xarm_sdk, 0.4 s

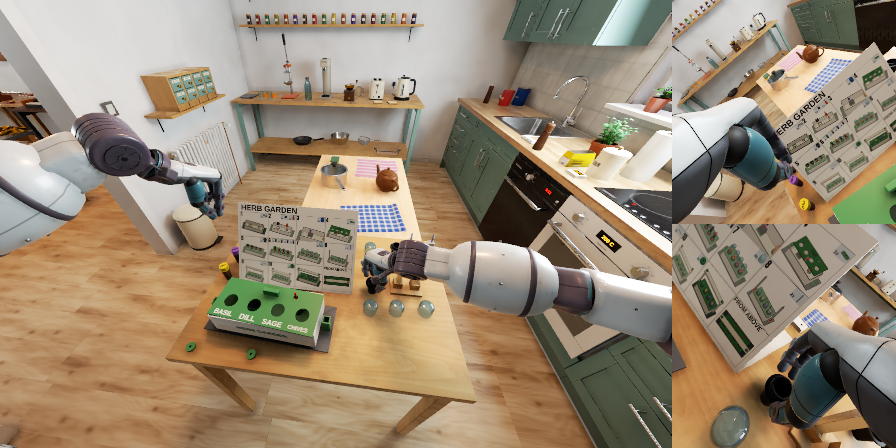R 636 -64 66, -1 0 -100, 90 45 -1, 47, tips 21 24 153, 34 93 154, 9 91 154. L 603 396 344, 0 1 -100, -98 20 0, 0, tips 19 -48 152, 26 -64 155, 9 -54 86. Base. Camera 161 10 714, 75 9 -65, 12 -99 0
right.set_servo_cartesian([635.5, -64.1, 65.5, -179.6, 0.1, 116.4])
right.set_gripper_position(339)
right.move_thumb(21.4, 24.3, 153.2)
right.move_index(33.8, 92.8, 154.2)
right.move_middle(9.0, 91.4, 154.5)
left.set_servo_cartesian([602.8, 395.6, 343.8, 179.9, 0.4, -101.8])
left.set_gripper_position(0)
left.move_thumb(19.5, -48.5, 152.3)
left.move_index(25.8, -64.5, 155.1)
left.move_middle(8.6, -54.4, 85.6)
base.move(0.0, 0.0, 0.0)

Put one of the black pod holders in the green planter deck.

right.set_servo_cartesian([635.5, -64.1, 65.6, -179.6, 0.1, 116.4])
right.set_gripper_position(247)
right.move_thumb(21.4, 29.4, 153.3)
right.move_index(33.8, 86.1, 154.1)
right.move_middle(8.9, 83.1, 154.5)
left.set_gripper_position(2)
left.move_thumb(21.3, -51.9, 152.2)
left.move_index(26.1, -63.3, 154.1)
left.move_middle(8.5, -54.3, 86.0)
